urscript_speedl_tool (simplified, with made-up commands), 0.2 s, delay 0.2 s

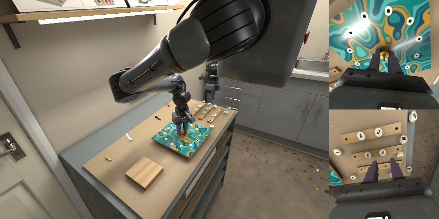R 271 529 959, 0 100 0, 60 0 80, 36. L 57 573 696, 0 100 1, -96 0 -28, 25. Base. Camera 633, -4 52 85, 100 7 0

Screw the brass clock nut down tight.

right: speedl(in_tool([0.000, 0.000, 0.000, 0.00, 0.00, 0.00]), a=5)
right: rq_move(157)
left: speedl(in_tool([-0.004, 0.002, 0.000, -0.02, 0.02, 2.02]), a=5)
left: rq_move(255)
set_base([0.000, 0.000, 0.00])
